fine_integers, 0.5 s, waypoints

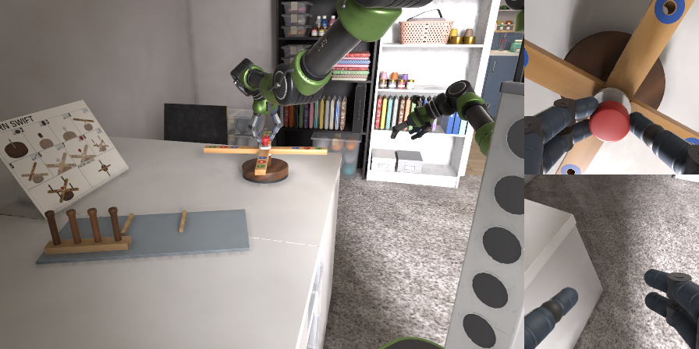R 482 -330 146, 68 -18 -71, -26 -97 0, 59, tips 0 -39 145, 12 37 146, -12 37 146. L 721 102 142, 0 2 -100, -17 -98 -2, 26, tips 0 22 144, 12 -20 146, -12 -22 146. Base. Camera -390 728 511, 81 -45 -37, -49 -87 -1
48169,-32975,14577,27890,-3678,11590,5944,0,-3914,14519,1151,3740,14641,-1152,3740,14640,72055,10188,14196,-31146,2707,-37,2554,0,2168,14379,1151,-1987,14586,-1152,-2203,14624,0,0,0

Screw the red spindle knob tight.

48213,-32961,14557,27891,-3676,11597,6008,0,-3939,14500,1152,3777,14644,-1151,3777,14644,72041,10140,14262,-31254,-2754,-8,3155,0,2397,14397,1151,-2225,14610,-1151,-2439,14646,-9,1,-1
